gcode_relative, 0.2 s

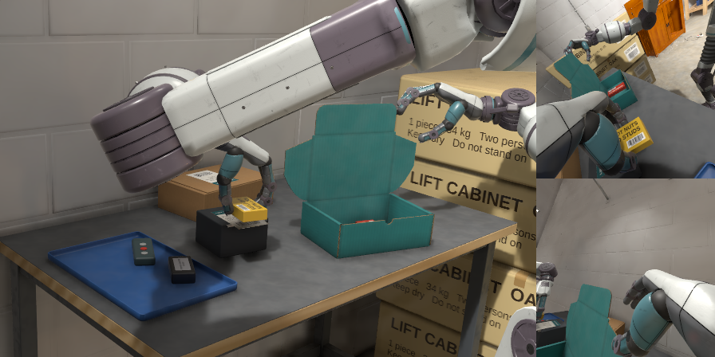R 716 -101 259, 8 79 -60, 55 47 69, 67, tips 22 15 153, 29 101 154, 6 102 154. L 520 374 127, -1 0 -100, -22 98 0, 50, tips 22 -23 153, 30 -93 154, 6 -94 155. Base. Camera -784 747 571, 92 -29 -27, -29 -96 6

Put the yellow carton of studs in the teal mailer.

T1 G91 G1 X0.0 Y0.0 Z0.0 A0.0 B0.0 C0.0 S66.9
T2 G91 G1 X15.4 Y-42.5 Z1.3 A0.2 B0.2 C-0.4 S35.2
